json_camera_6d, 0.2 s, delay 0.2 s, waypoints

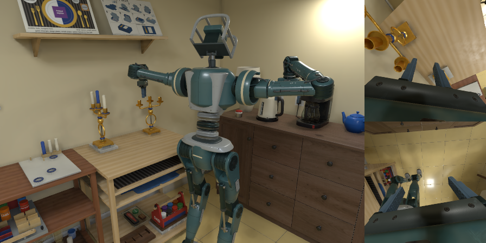R 597 -125 1400, 1 96 28, 78 17 -60, 110. L -297 -201 1910, 1 96 28, -9 28 -95, 42. Base. Camera 696, -2 -96 -28
{"right": {"position": [0.597, -0.125, 1.400], "rotation": [0.623, -0.229, 0.748, 0.782, 0.169, -0.600], "gripper": 0.110}, "left": {"position": [-0.297, -0.201, 1.910], "rotation": [0.996, 0.016, -0.090, -0.091, 0.283, -0.955], "gripper": 0.042}, "base": [0.000, 0.000, 0.000]}

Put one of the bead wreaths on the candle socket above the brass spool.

{"right": {"position": [0.596, -0.125, 1.397], "rotation": [0.624, -0.231, 0.747, 0.782, 0.166, -0.601], "gripper": 0.110}, "left": {"position": [-0.299, -0.201, 1.907], "rotation": [0.996, 0.014, -0.093, -0.093, 0.287, -0.953], "gripper": 0.042}, "base": [-0.071, -0.028, 0.108]}
